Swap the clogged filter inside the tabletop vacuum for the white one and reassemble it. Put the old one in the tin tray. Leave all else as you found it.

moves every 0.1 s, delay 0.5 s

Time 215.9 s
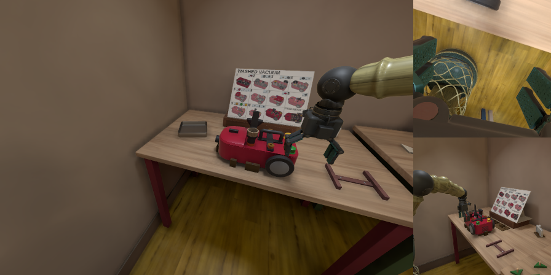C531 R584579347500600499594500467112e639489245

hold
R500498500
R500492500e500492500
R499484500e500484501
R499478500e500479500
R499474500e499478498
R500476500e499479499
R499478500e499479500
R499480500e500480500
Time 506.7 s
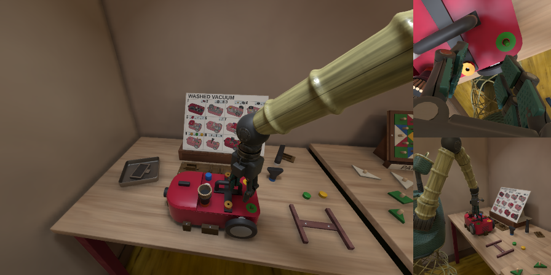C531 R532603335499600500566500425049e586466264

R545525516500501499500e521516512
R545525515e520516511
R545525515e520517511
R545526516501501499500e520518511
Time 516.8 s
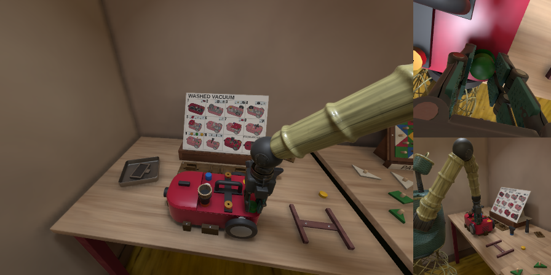C531 R541620330500600500599500487029e604476272

hold
hold
hold
hold
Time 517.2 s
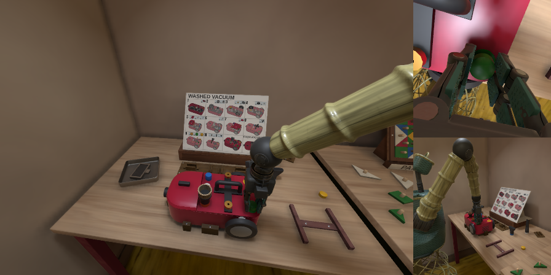C531 R541620331500600500599500487029e603477273

R499495500
R499491499
R500490499e506499493
R500491499e506500494
R500495500e503500497
hold
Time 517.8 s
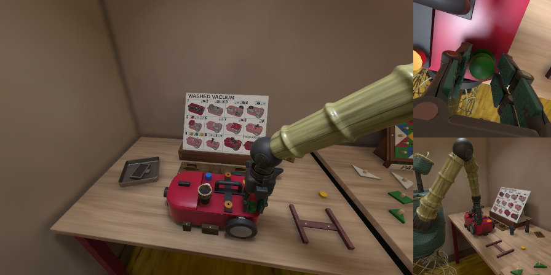C531 R541619331500600500599500487039e603477273

hold
R500500500500500500461
hold
hold
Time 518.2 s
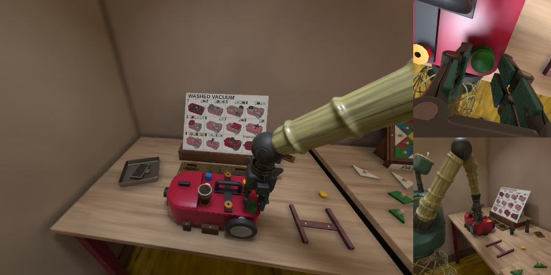C531 R541615330500600500599500487039e605476270

hold
hold
hold
hold
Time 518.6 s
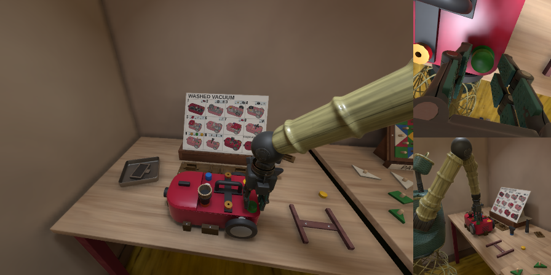C531 R541615330500600500599500487034e606476270

hold
R500504500
R500508500
R499510500
R499510500
R499514500
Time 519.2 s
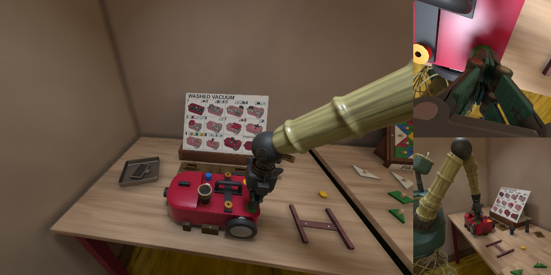C531 R541615330500600500599500487000e606476270

R500517501
R500518501
hold
hold
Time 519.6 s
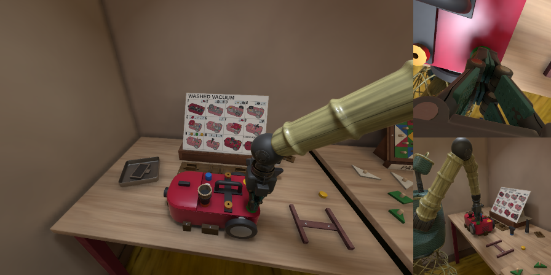C531 R541617331500600500599500487000e605476271

R499507500e500503504
R502498501499500500540e505502497
R515490506500500500540e516503490
R530486511501500500540e527505484
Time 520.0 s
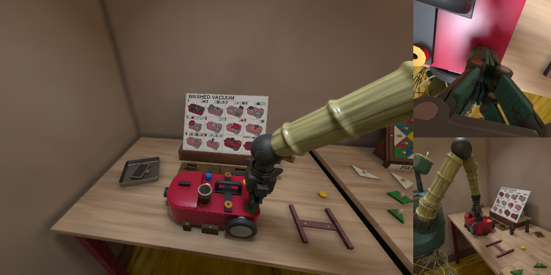C531 R542617331500600501599500487000e604476272

R541492514500500500539e533509486
R546502516
R545509517500500500500
R544513516
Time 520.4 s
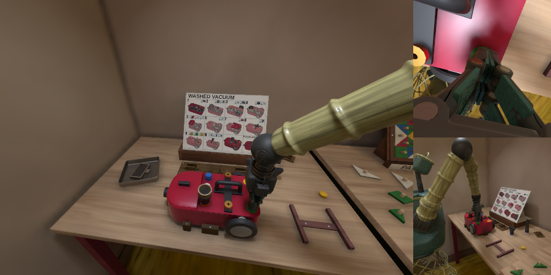C531 R543616331500600500599499487002e608476269

R544515515e523516499
R545516516e524518500
R545517517e522518501
R544517516e520518501
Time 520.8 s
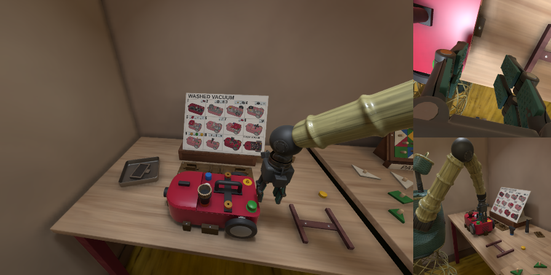C531 R561615337500600500599500487049e621482264

R544517516e519518500
R544516516e518518501
R545516516e518519501
R545516516e517519502
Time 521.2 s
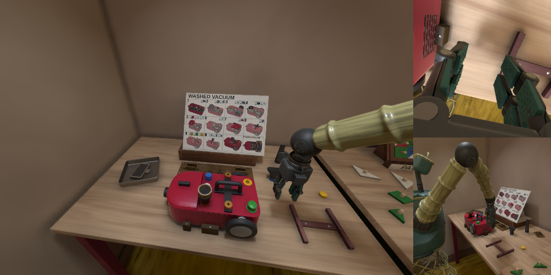C531 R578620343499600500599501487049e630488264

R544517516e517520502
R544516516e516520503
R544516516e515520503
R543516516e514521504
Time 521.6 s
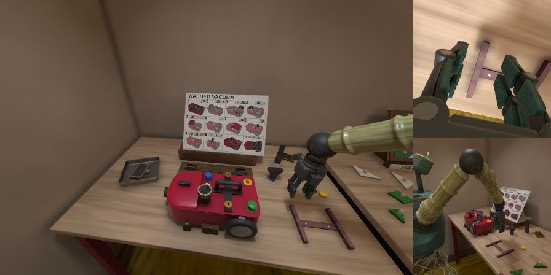C531 R598628350499600500599501487049e639497264

R543516516501500499500e513521504
R541515516e511520504
R533512512e508516504
R522508508e505511504
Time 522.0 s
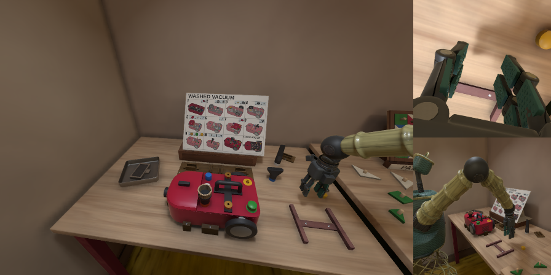C531 R618635357499600500599501487049e647506264

R511503505e502505502
Re500501501
R499500500
hold
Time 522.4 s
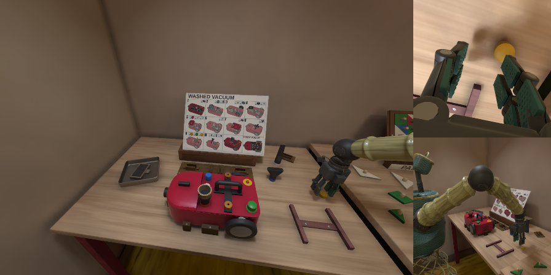C531 R639643364499600500599501487049e654518266

R499501500
R499506500
R499513500
R499516500
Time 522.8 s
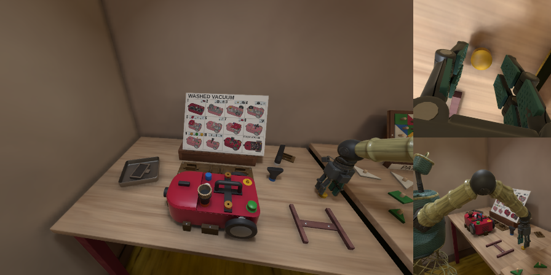C531 R643645366500600500599500487049e655519267

R500514500499500499500
R500508500
R499503500500500500500
hold
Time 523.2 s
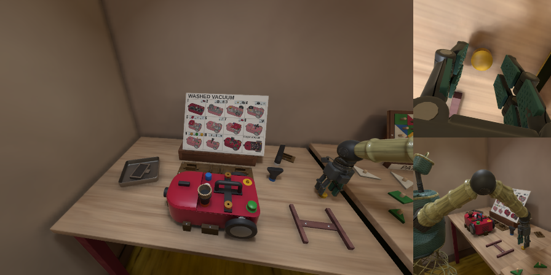C531 R643646366500600501599500487049e655519268

hold
R500499500500500500474
hold
hold
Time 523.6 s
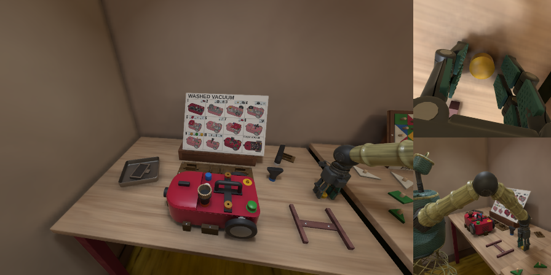C531 R643652366501600500599499487049e654521271

hold
hold
hold
R499500500500500500490
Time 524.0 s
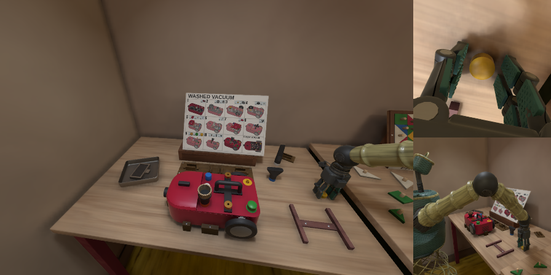C531 R643652366500600500599500487047e654522271

Re502502499
hold
hold
hold
R494492500
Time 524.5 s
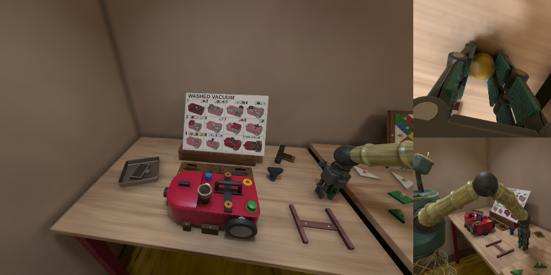C531 R643652366500600500599500487029e654522271

R487484500
R473479499e491485499
R460480499e487482503
R455480500e483480506
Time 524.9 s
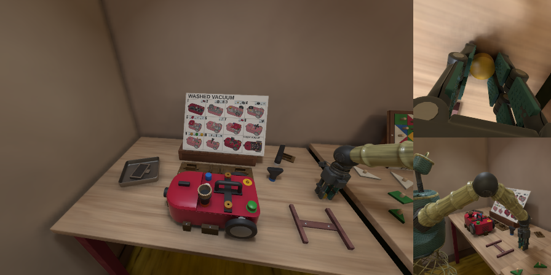C531 R643652366500600500599500487029e655522270

R453480500e482480506
R454480499e482482506
R454480499e481482506
R453480499e480482506
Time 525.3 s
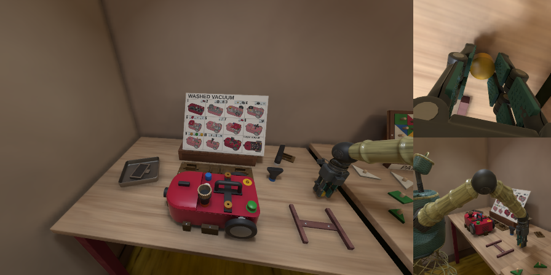C531 R637647366500600500599500487029e652518270

R454480499e480483507
R453480499e479483507
R454480499e478483507
R454480500e478484507
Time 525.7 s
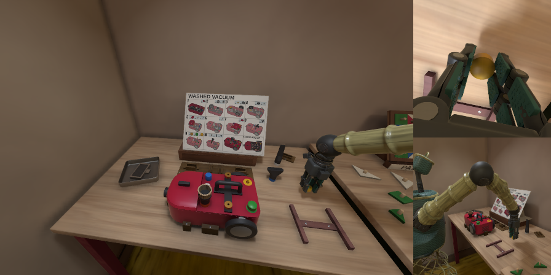C531 R617638366501600500599499487029e644509273

R454480500e477485507
R454481499e477486507
R454481499e477486506
R455480500e476486506
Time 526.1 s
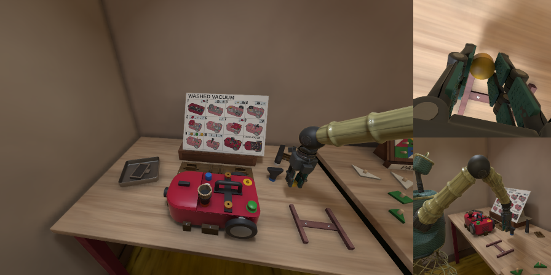C531 R594628365501600500599499487029e632499277

R454480500e475487506
R454480499e475488506
R457482499e477489506
R467491500e482494507
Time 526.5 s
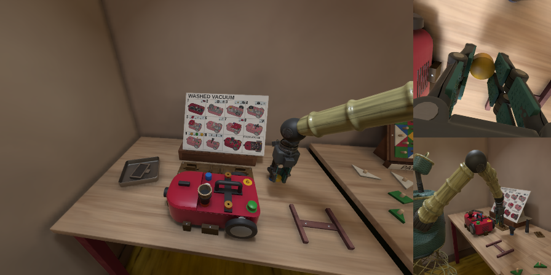C531 R576620365501600500599499487029e624493279

R479500500
R490503500
hold
hold
